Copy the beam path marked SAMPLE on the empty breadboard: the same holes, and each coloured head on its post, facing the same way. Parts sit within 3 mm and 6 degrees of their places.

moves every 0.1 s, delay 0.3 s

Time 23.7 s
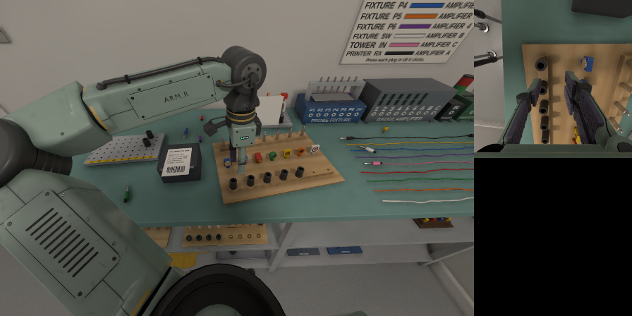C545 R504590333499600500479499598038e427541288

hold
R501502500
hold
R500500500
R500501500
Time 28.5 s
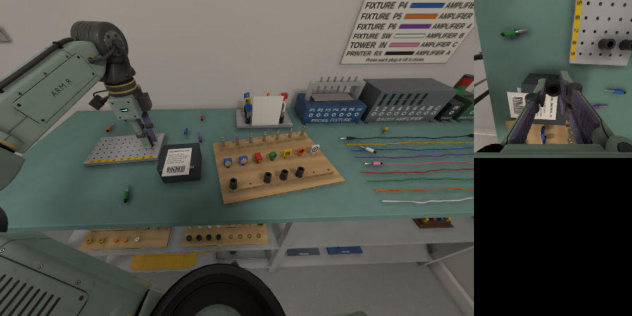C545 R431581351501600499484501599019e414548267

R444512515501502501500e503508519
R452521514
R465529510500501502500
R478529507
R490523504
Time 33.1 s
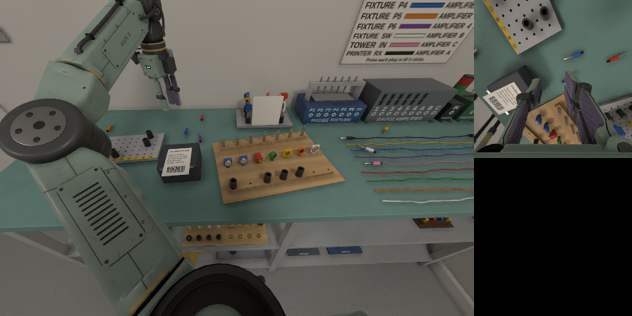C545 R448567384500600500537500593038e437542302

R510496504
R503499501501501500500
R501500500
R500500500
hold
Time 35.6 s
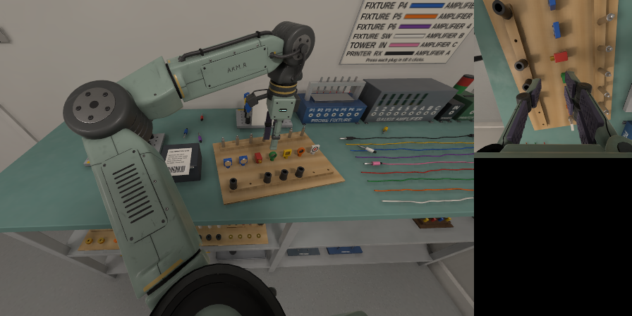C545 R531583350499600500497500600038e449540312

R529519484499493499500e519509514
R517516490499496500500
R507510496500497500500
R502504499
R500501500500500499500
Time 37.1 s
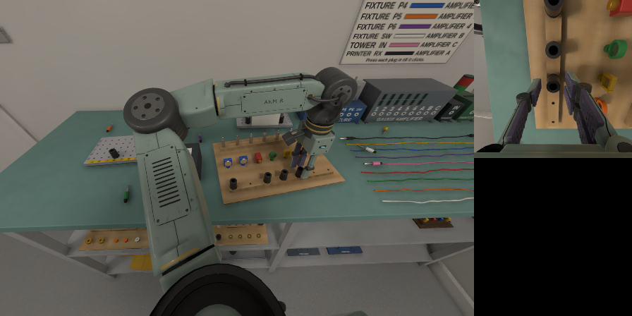C545 R551601339500600500479500598038e462548323

hold
R500500500
R500500500500500500462
hold
hold
hold
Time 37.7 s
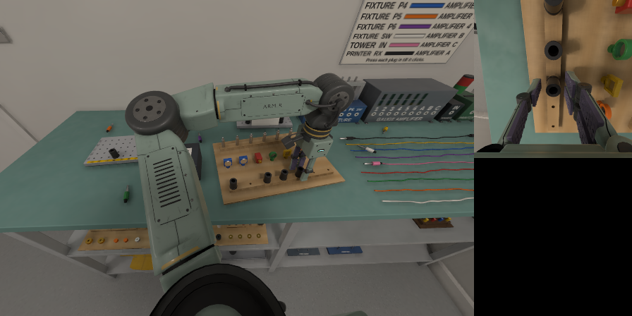C545 R551603339500600500479500598038e462549324

hold
hold
hold
hold
R500499500
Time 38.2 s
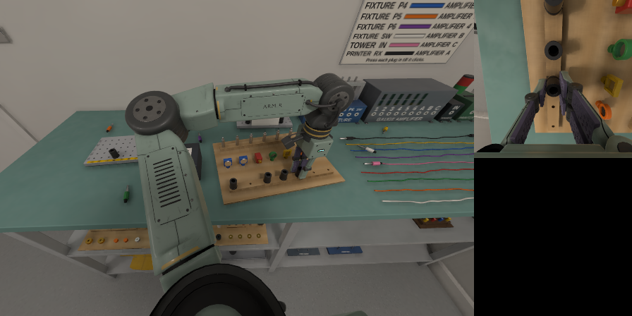C545 R551603339500600500479500598020e462549324

R500494500
R500487500e501492497
R497475501e500486494
R491465502e496484491
R478460504500501500500
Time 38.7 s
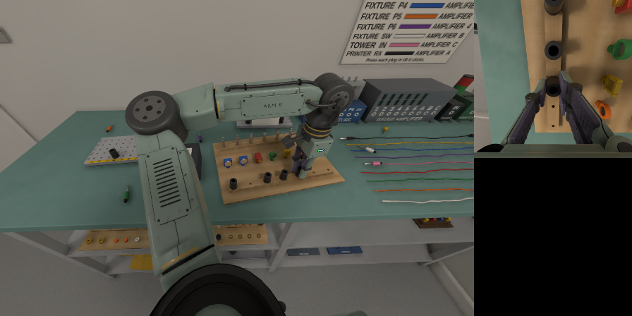C545 R551602339500600500479500598019e462549323

R464463507
R452475509
R445486511500501501500e462504478
R442495511e460509476
R442499511499501501500e462511475
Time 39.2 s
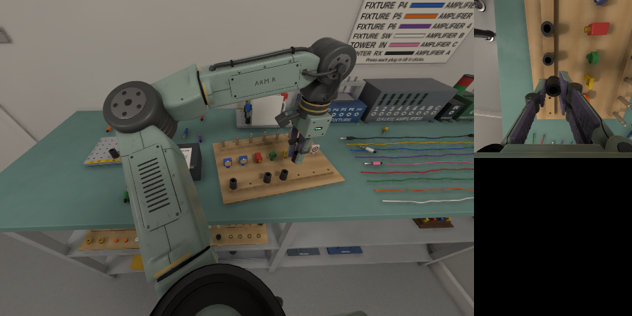C545 R542585341501600500480500598019e457543318

R441501511e464514475
R442500511500501501500e467505469
R441500511e470498465
R442500511500501501500e474501468
R443500511500501500500e477505472
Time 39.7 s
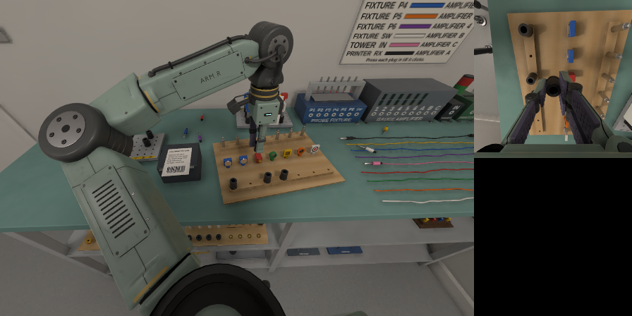C545 R513582346500600500481500598019e437548306

R441501511500502500500e481498469
R441500511e484496470
R442499511500501501500e487501477
R442500511e489504482
R442501511500501501500e492496480
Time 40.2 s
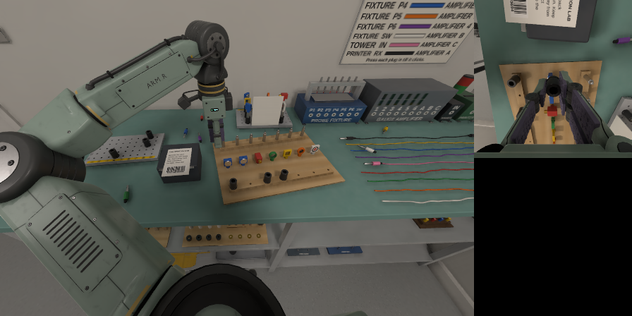C545 R483582352501600500484500599019e424549289

R443500511e495493482
R443499511501501501500e495499487
R443500511e496504495
R441502512500501501500e497506497
R443508512e497509499
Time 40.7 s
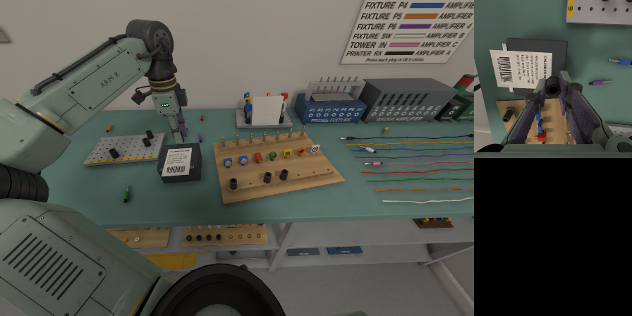C545 R453582357501600499485501599019e419548279

R448516511500501501500e497511501
R459526508e495515499
R472531506501501501500e494516499
R487527504e495514498
R495519502e497509499
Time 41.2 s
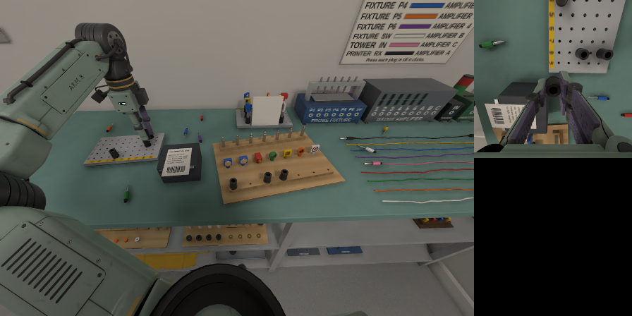C545 R424585363501600499487501599019e417552278

R500510501
R500503500500500500500
hold
hold
R501506500
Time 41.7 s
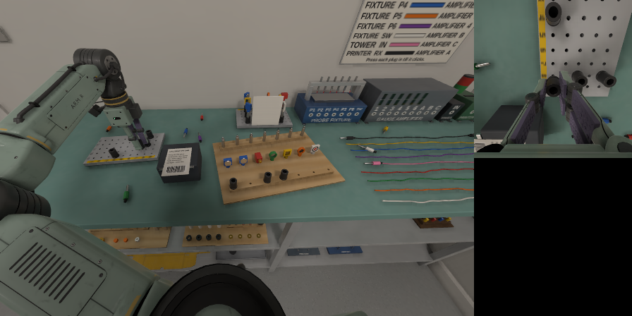C545 R416596365500600500488500599019e415557277

R500512500
R500514500
R500512500
R500510500
R500510499
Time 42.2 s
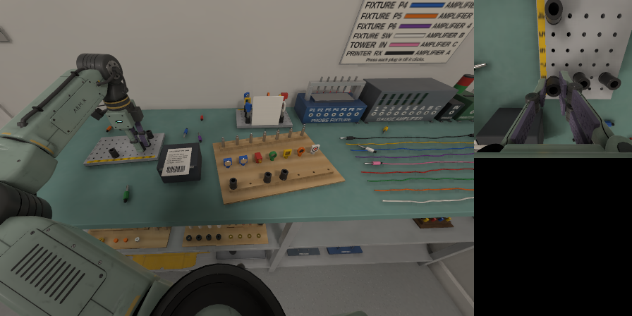C545 R416599364500600500488500599019e414559277

R500508500
hold
hold
R500501500500500500519
hold
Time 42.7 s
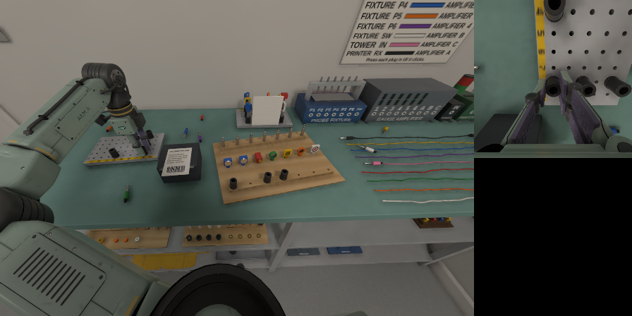C545 R416603364500600500488500599019e413562276

hold
hold
hold
hold
R500497500
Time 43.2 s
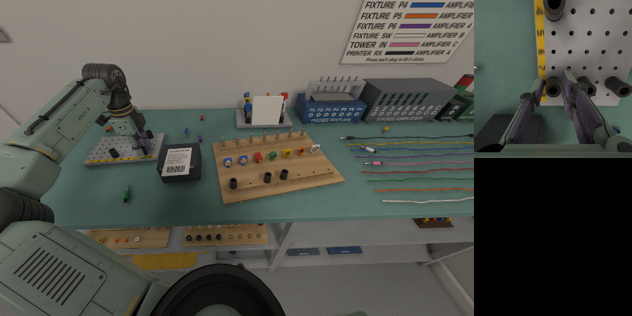C545 R416604364500600500488500599034e413562276

R500492500
R501482500e503488501
R503471499e505483502
R513466494e504482499
R530470487500499500500e502484493
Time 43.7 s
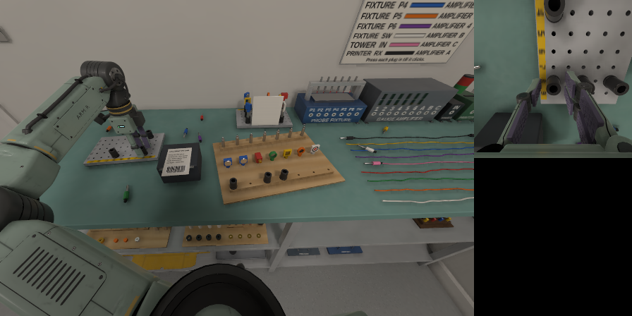C545 R416601364500600500488500599038e413561276

R543479481500498500500e500486489
R548489478e498492487
R551495477e498495489
R551500477499498499500e499496492
R553501476e500496495
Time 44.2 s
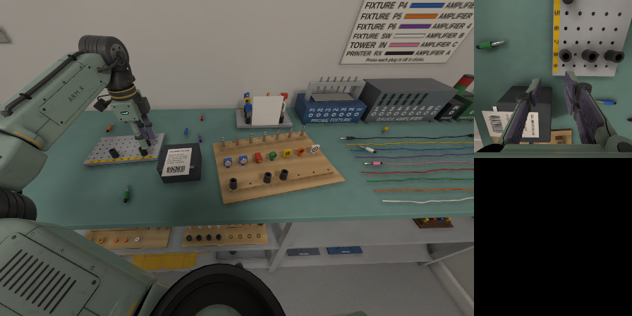C545 R429588359499600501486499599038e415553274

R552501476499498499500e501494497
R553501476e502494500
R552501477500498499500e504492503
R553502477e506490505
R552501477499498499500e507488508
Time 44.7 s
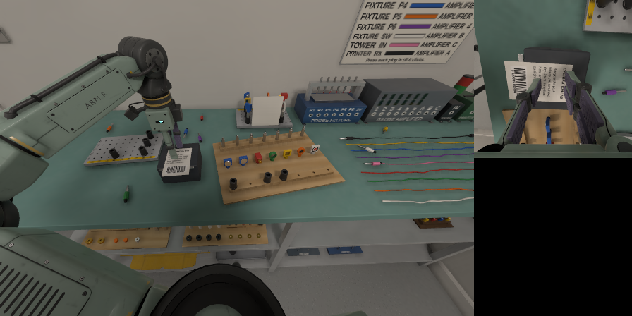C545 R456587346499600500483499599038e414550269

R553502477e509488512
R553504476499498499500e511487514
R548508478
R541512482500499499500e507504522
R530514487e503514523
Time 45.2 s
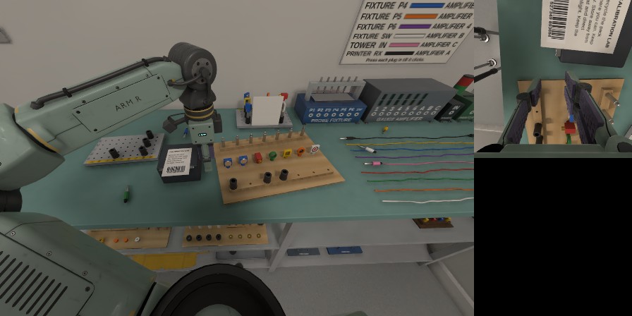C545 R482588334499600500481499598038e418544273

R517514493
R507510497
R502505499500499499500
hold
hold
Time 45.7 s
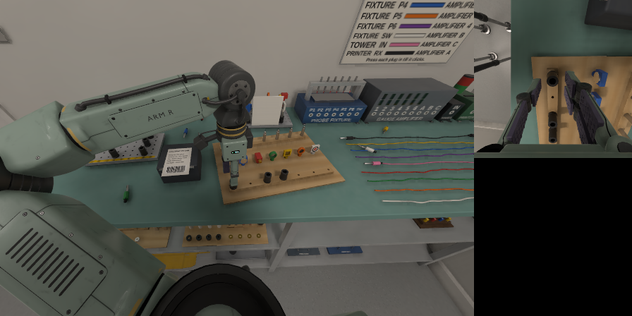C545 R498594327499600500479500598038e421545281

hold
R500503500
R500508500
R500514500
R500517500
R500515501
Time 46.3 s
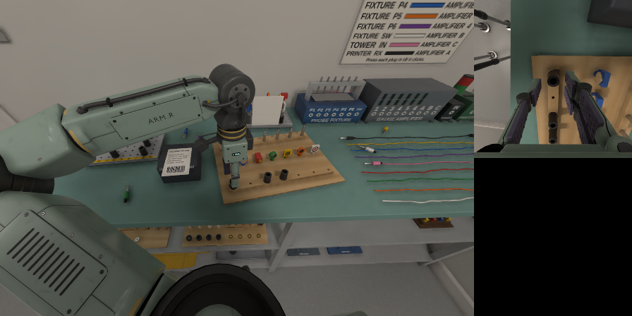C545 R498595327500600500478500598038e421546282

R500511500
R500506500
hold
hold
hold
